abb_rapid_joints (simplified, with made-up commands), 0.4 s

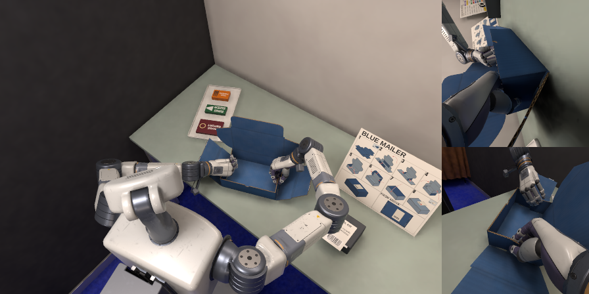R joints 69 28 -87 58 120 -78 -69, 541 -129 49, -33 -3 -94, -12 99 1, 0, tips 16 41 123, 21 52 125, 1 53 124, -12 45 120, -28 50 109. L joints 39 47 -73 112 4 -33 -10, 542 97 50, 80 9 -60, -12 99 0, 0, tips 16 -42 123, 22 -54 125, 5 -53 125, -12 -52 121, -27 -50 109. Torso joints 740. Base. Camera -146 -382 1352, 47 35 -81, 45 -89 -12
T_ROB_R: MoveAbsJ [69.4,28.3,-86.6,58.5,120.2,-78.2,-69.2], v10, fine, tool0;
T_ROB_R: g_MoveTo 0.0;
T_ROB_R: Set_thumb [15.6,41.3,123.0];
T_ROB_R: Set_index [21.3,52.2,125.1];
T_ROB_R: Set_middle [0.9,53.1,123.9];
T_ROB_R: Set_ring [-12.0,45.5,120.3];
T_ROB_R: Set_little [-27.6,50.4,109.4];
T_ROB_L: MoveAbsJ [39.1,46.7,-73.4,112.5,3.9,-32.7,-10.2], v10, fine, tool0;
T_ROB_L: g_MoveTo 0.0;
T_ROB_L: Set_thumb [15.6,-41.9,123.4];
T_ROB_L: Set_index [22.3,-53.8,125.2];
T_ROB_L: Set_middle [4.8,-52.7,124.8];
T_ROB_L: Set_ring [-12.5,-52.2,120.5];
T_ROB_L: Set_little [-27.5,-50.4,109.1];
Set_torso [739.8];
Set_base [0.0,0.0,0.0];

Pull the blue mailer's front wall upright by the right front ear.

T_ROB_R: MoveAbsJ [68.9,25.9,-86.8,53.4,120.6,-80.6,-70.6], v60, fine, tool0;
T_ROB_R: Set_thumb [19.8,73.4,105.0];
T_ROB_R: Set_index [19.0,29.7,113.4];
T_ROB_R: Set_middle [4.4,41.2,116.8];
T_ROB_R: Set_ring [-11.5,43.3,119.2];
T_ROB_R: Set_little [-27.1,50.6,109.3];
T_ROB_L: MoveAbsJ [39.0,46.3,-73.6,111.1,3.9,-32.1,-10.2], v20, fine, tool0;
T_ROB_L: Set_thumb [20.8,-78.6,101.5];
T_ROB_L: Set_index [18.8,-32.3,114.1];
T_ROB_L: Set_middle [5.0,-41.9,119.4];
T_ROB_L: Set_ring [-12.0,-49.1,119.2];
T_ROB_L: Set_little [-27.4,-51.3,109.1];
Set_base [0.1,0.1,0.0];
